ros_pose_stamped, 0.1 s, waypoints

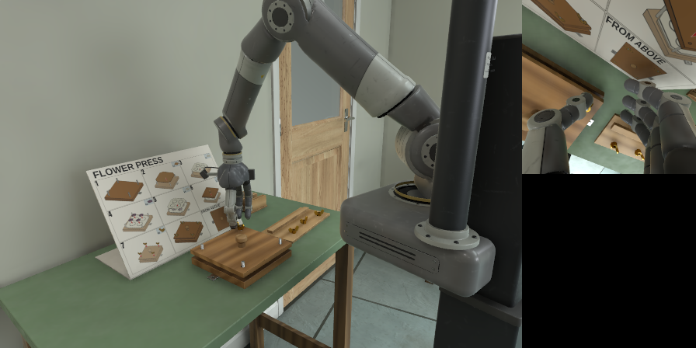R 565 168 869, 0 0 -100, 71 -70 0, 49, tips 0 -39 176, 30 33 178, 0 33 178, -30 32 178. Base. Camera -292 671 1279, 79 -55 -27, -58 -81 -3
pose: {position: {x: 0.5654, y: 0.1676, z: 0.8693}, orientation: {x: 0.923, y: 0.385, z: -0.002, w: 0.001}}
gripper: {position: 0.0490}
thumb: {thumb_x: 0.0000, thumb_y: -0.0391, thumb_z: 0.1765}
index: {index_x: 0.0303, index_y: 0.0325, index_z: 0.1778}
middle: {middle_x: 0.0000, middle_y: 0.0331, middle_z: 0.1782}
ring: {ring_x: -0.0303, ring_y: 0.0323, ring_z: 0.1780}
base: {forward: 0.0000, left: 0.0000, turn_left: 0.000}

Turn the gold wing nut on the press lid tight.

pose: {position: {x: 0.5601, y: 0.1391, z: 0.8690}, orientation: {x: 0.922, y: 0.387, z: 0.001, w: -0.001}}
gripper: {position: 0.0456}
thumb: {thumb_x: 0.0000, thumb_y: -0.0352, thumb_z: 0.1760}
index: {index_x: 0.0303, index_y: 0.0319, index_z: 0.1779}
middle: {middle_x: 0.0000, middle_y: 0.0334, middle_z: 0.1782}
ring: {ring_x: -0.0303, ring_y: 0.0318, ring_z: 0.1779}
base: {forward: 0.0003, left: 0.0000, turn_left: 0.000}
